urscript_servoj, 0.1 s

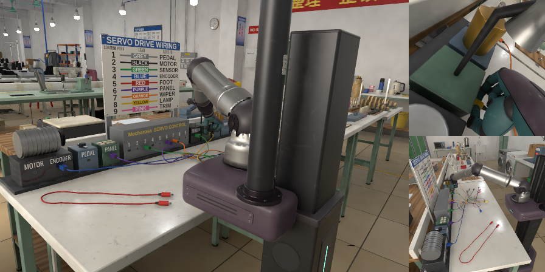R joints 25 71 -32 47 4 39 59, 611 -502 40, 10 0 -99, 3 -100 0, 1, tips 19 34 106, 18 56 108, 7 45 62, -10 43 56, -22 42 51. Torso joints 649. Base. Camera -305 611 403, 63 -74 -25, -75 -66 4
servoj([0.4348, 1.2447, -0.5655, 0.8273, 0.0621, 0.6745, 1.0264])
rq_move(252)
set_thumb([0.019, 0.034, 0.106])
set_index([0.018, 0.056, 0.108])
set_middle([0.007, 0.045, 0.062])
set_ring([-0.010, 0.043, 0.056])
set_little([-0.022, 0.042, 0.051])
set_torso([0.649])
set_base([0.000, 0.000, 0.0000])

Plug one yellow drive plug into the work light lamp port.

servoj([0.4364, 1.2453, -0.5658, 0.8274, 0.0623, 0.6730, 1.0270])
rq_move(249)
set_thumb([0.019, 0.032, 0.106])
set_index([0.018, 0.058, 0.108])
set_little([-0.022, 0.042, 0.052])
set_base([0.000, 0.000, -0.0001])
